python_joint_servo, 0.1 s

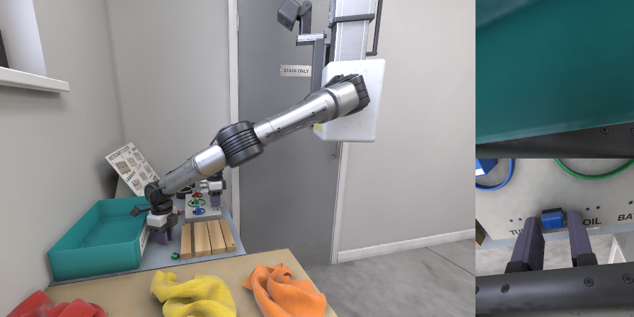R joints 64 -9 -96 55 69 -74 -137, 511 133 898, 0 0 -100, 43 -90 0, 29. L joints 68 36 -102 51 91 -59 9, 610 384 863, 0 0 -100, -12 -99 0, 19. Torso joints 471. Base. Camera 219 973 1292, 21 -95 -22, -98 -22 -1
right.servo_j([1.121, -0.159, -1.672, 0.959, 1.209, -1.300, -2.395])
right.gripper.move(0.029)
left.servo_j([1.184, 0.635, -1.783, 0.893, 1.597, -1.038, 0.161])
left.gripper.move(0.019)
torso.move(0.471)
base.move(0.000, 0.000, 0.000)

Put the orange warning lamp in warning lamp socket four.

right.servo_j([1.137, -0.141, -1.665, 1.002, 1.213, -1.320, -2.376])
left.servo_j([1.207, 0.656, -1.783, 0.936, 1.587, -1.056, 0.174])
left.gripper.move(0.000)
